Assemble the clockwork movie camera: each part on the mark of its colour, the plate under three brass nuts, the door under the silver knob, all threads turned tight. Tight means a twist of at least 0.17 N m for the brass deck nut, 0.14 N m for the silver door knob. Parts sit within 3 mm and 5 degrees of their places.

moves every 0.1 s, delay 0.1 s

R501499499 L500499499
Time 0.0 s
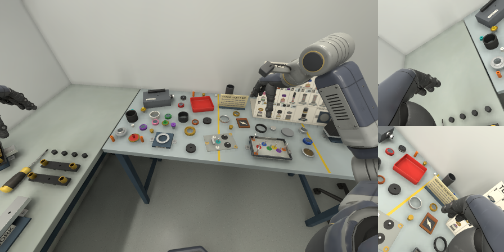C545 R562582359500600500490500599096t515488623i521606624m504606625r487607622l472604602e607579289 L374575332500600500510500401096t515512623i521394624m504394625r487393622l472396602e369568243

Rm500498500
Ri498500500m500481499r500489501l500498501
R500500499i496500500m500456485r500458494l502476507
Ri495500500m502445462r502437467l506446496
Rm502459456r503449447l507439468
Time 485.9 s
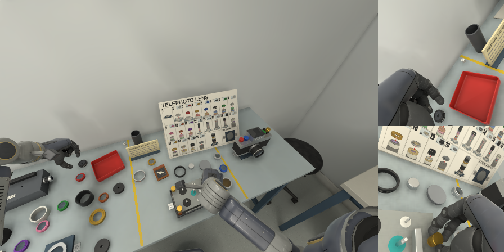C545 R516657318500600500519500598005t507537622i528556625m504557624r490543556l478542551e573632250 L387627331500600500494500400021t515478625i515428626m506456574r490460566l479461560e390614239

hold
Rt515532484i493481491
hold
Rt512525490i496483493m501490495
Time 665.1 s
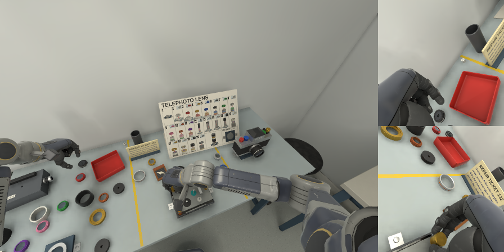C545 R481659316500600500413500548014t516531624i524560625m506560625r490543556l478542551e582611291 L387627331500600500494500400021t515478625i515428626m506456574r490460566l479461560e390614238

Rt500496500i500504500m500504500
Rt500492500i500508500m500509500r500498504l500498504
Rt499490501i500507501r500499504l500499503
Rt499490501r500498507l501498506
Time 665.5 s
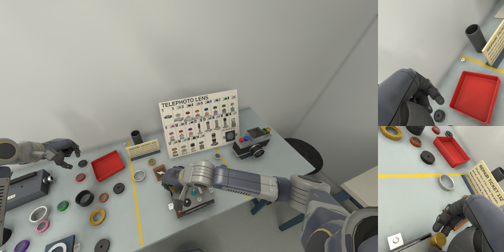C545 R481659316500600500413500548024t516527623i524566625m506567625r490542558l478541553e582611291 L387627331500600500494500400021t515478625i515428626m506456574r490460566l479461560e390614238

Rt499492501i500503501m500502501l500500503
Rt499494501r500500504l500500503
Ri500501500r500500502l500500502
Rr500500502
Rr500500502e501497502
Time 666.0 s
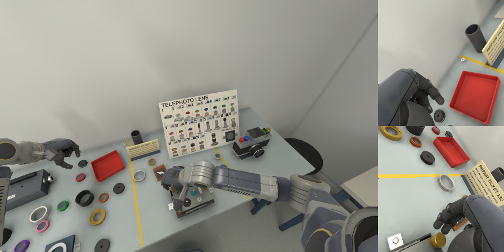C545 R481659316500600500413500548035t515520624i524570626m506570626r490541564l478540558e582611291 L387627331500600500494500400021t515478625i515428626m506456574r490460566l479461560e390614238

R502500499l501500501
R502497499t500499501r500500501
R501493499
R501489499t501503500l500499501
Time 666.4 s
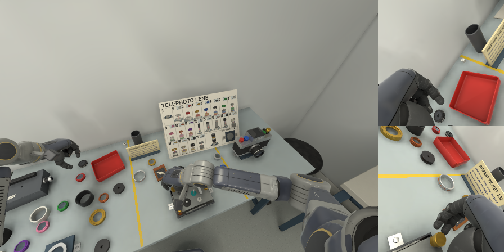C545 R482659316500600500413500548037t514518625i524570626m506570626r490541566l479540559e582611292 L387628331500600500494500400021t515478625i515428626m506456574r490460566l479461560e391614238

R501487499t501504499
R500487499t500504499
R500488499
R501493499t500501500
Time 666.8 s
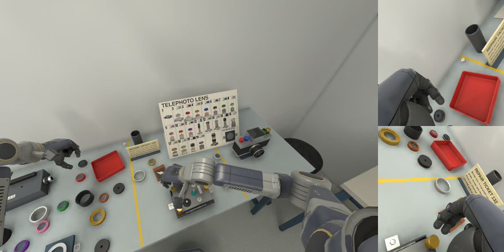C545 R481654316500600500413500548033t515522625i524570626m506570626r490540566l479539560e582609293 L387627331500600500494500400021t515478625i515428626m506456574r490460566l479461560e390614238

hold
hold
Rt500499500i500502500m500500499
R501499499t500492501i499511502m499491495
Rt500479502i496523502m499478478
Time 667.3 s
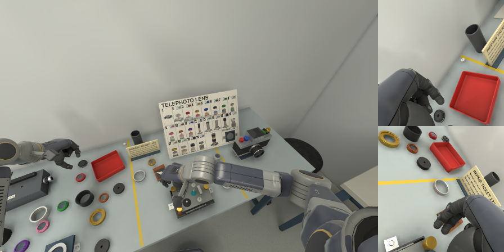C545 R481652316500600500413500548033t515523624i524571626m506570625r490540566l479539560e582609294 L387627331500600500494500400021t515478625i515428626m506456574r490460566l479461560e390614238

Rt500471500i494527500m500474459
Rt500473497i493523496m499483460
Ri495513496m500497476
Rm501500489
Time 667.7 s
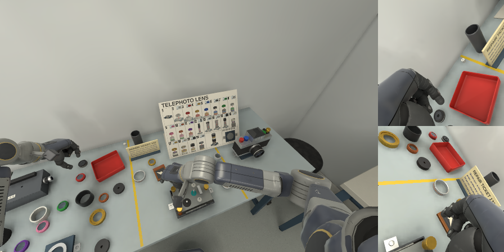C545 R481652316500600500413500548068t515490624i516603625m505543580r490540566l479539560e582609294 L387628331500600500494500400021t515478625i515428626m506456574r490460566l479461560e390614238

Ri499503499m501500495
Rm501500496
R501498500498500501500t500508501i499491501
R502494501494498503500t500512501i499488501
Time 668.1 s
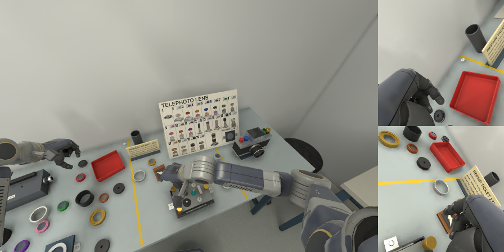C545 R481652316499600499413500548069t515489623i515603625m506544574r490540566l479539560e582609294 L387628331500600500494500400021t515478625i515428626m506456574r490460566l479461560e391614238

R502495502488496506500t500515501i500488501
R502499503481494509500t500513500i500489500
R503501504477493511500t500513500i500488500
R502502504476493512500t500513500i500489500
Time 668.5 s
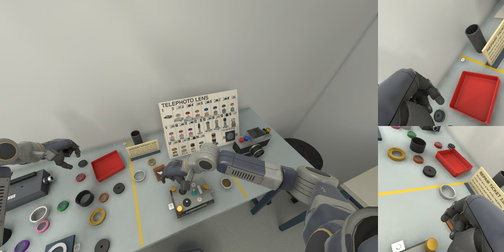C545 R482651316489596473409501541043t515507624i515585626m506544574r490540566l479539560e585606295 L387627331500600500494500400021t515478625i515428626m506456574r490460566l479461560e390614238

R501503503475493511500t500512500i500489500
R500503502474493510500t500510500i500489500
R500504502475493509500t500508500i500495500
R501504502478493508500t500502500i500495500
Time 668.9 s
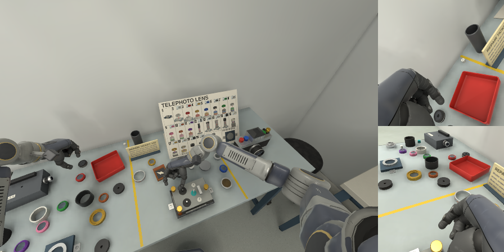C545 R482652317480576438405500531023t515520624i515573626m506544574r490540566l479539560e578610295 L387627331500600500494500400021t515478625i515428626m506456574r490460566l479461560e390614238

R501505501482494506500t500502500
R500506501486496504500i500496499
R500504500491498502500t501508499i501491498m500500498r500500498l500501498
R501502499t500501500i500497500m500500501r499500500l500501500
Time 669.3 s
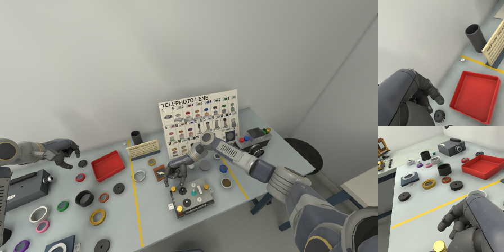C545 R481654317480559422403499524018t515523624i515568625m506544573r490540566l479539559e570611298 L387628331500600500494500400021t515478625i515428626m506456574r490460566l479461560e391614238

Rt500505499i500495499m500500499r500500499l500500499
Rt499498500i499504501m500500501r500500501l500500501
R501499499
R501502499m500500501
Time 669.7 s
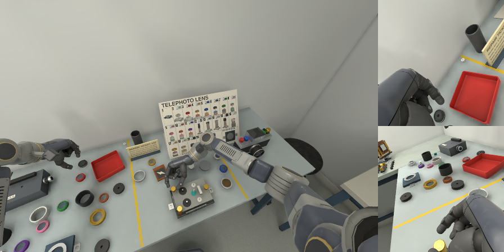C545 R481654317480559421403500525016t515525624i515568625m506544574r490540566l478539559e570612298 L387627331500600500494500400021t515478625i515428626m506456574r490460566l479461560e390614238

R501507499
R501509499
R501509499
R501506499
